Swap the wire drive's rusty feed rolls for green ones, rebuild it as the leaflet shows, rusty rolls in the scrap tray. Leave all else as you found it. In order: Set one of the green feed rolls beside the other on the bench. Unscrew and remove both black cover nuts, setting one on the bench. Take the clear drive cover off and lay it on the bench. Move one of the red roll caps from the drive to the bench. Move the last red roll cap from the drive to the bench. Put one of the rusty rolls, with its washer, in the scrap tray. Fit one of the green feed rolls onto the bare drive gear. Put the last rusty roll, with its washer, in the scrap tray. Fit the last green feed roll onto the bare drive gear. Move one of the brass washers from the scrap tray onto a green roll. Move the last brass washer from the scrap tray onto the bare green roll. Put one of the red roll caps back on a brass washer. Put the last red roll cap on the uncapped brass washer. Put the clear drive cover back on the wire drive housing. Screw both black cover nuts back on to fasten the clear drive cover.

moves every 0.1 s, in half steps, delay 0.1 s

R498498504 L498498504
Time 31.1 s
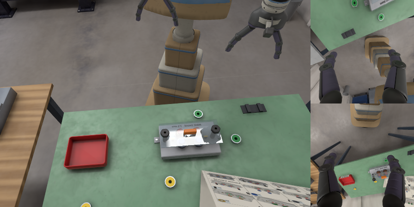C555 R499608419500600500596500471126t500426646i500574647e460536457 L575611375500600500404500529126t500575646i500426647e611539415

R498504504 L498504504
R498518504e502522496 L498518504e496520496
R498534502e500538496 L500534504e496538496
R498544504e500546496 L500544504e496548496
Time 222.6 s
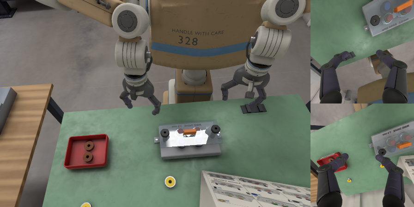C555 R485637340500600500595500468069t500457646i500542647e442551371 L565636345500600500405500532069t500544646i500458647e615546363

hold
hold
hold
hold
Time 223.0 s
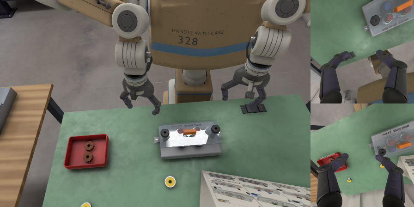C555 R485637340500600500595500468069t500457646i500542647e442551371 L565636345500600500405500532069t500544646i500458647e615546363

done
